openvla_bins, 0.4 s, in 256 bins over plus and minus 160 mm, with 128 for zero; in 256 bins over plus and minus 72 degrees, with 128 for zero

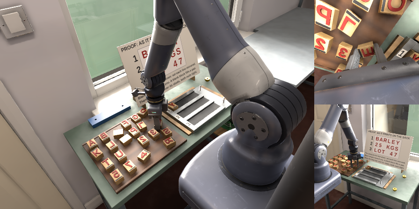R 4 76 849, 8 77 63, 11 -63 77, 39. Base. Camera 621, -8 -78 -63

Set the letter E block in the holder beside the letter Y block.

127 110 115 128 127 127 67 128 128 128
